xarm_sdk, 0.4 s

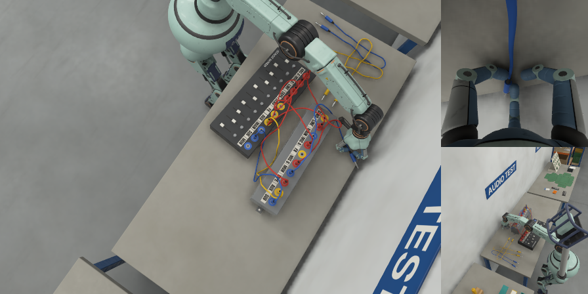R 734 -192 853, 25 -14 -96, 80 59 12, 23, tips 0 -20 133, 17 10 132, -17 10 133. Base. Camera 433 -695 2143, -11 17 -98, 84 54 0
arm.set_servo_cartesian([734.4, -191.7, 853.2, 172.8, 14.7, 124.9])
arm.set_gripper_position(139)
arm.move_thumb(0.0, -19.7, 132.6)
arm.move_index(17.0, 10.2, 132.2)
arm.move_middle(-16.8, 9.7, 132.9)
base.move(0.0, 0.0, 0.0)

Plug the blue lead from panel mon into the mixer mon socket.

arm.set_servo_cartesian([732.0, -211.5, 851.7, 172.5, 15.9, 117.7])
arm.set_gripper_position(0)
arm.move_thumb(0.0, -8.3, 125.8)
arm.move_index(2.4, 1.4, 122.3)
arm.move_middle(-1.2, 1.0, 122.1)
